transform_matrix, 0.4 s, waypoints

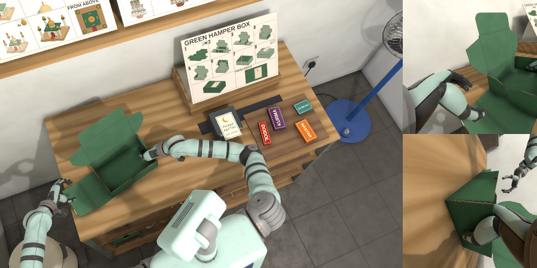R 563 -11 25, 62 5 -78, -11 99 -3, 3, tips 9 30 103, 16 45 103, 3 47 104. L 515 318 105, 3 -59 -81, -99 12 -12, 52, tips 12 -7 104, 18 -72 105, 4 -71 105. Base. Camera -23 136 1604, 32 -23 -92, -46 -88 6
right matrix: -0.775 -0.113 0.621 0.563 -0.107 0.993 0.047 -0.011 -0.622 -0.030 -0.782 0.025; gripper: 0.003; thumb: 0.009 0.030 0.103; index: 0.016 0.045 0.103; middle: 0.003 0.047 0.104
left matrix: -0.163 -0.986 0.029 0.515 -0.803 0.115 -0.585 0.318 0.574 -0.118 -0.810 0.105; gripper: 0.052; thumb: 0.012 -0.007 0.104; index: 0.018 -0.072 0.105; middle: 0.004 -0.071 0.105
base: 0.000 0.000 0.000

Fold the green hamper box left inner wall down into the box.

right matrix: -0.768 -0.116 0.629 0.563 -0.107 0.993 0.053 -0.011 -0.631 -0.027 -0.775 0.024; gripper: 0.000; thumb: 0.018 0.066 0.081; index: 0.017 0.028 0.093; middle: 0.004 0.035 0.098
left matrix: 0.063 -0.996 -0.067 0.511 -0.874 -0.023 -0.486 0.359 0.483 0.089 -0.871 0.091
